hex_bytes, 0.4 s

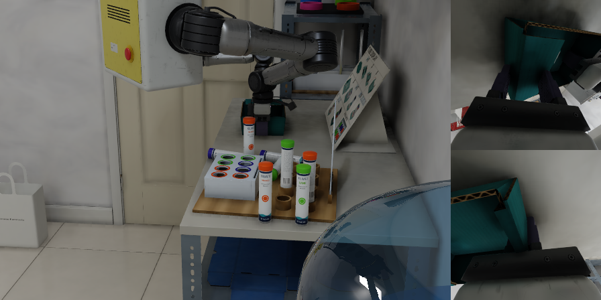R 121 653 2011, 0 100 -1, -7 -1 -100, 9. L 134 599 2199, -3 89 -45, -6 -45 -89, 53. Base. Camera 1528, 0 34 94, 100 0 0

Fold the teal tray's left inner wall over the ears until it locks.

800800800800800800E957FE797904B5B8057FC8BD800800800
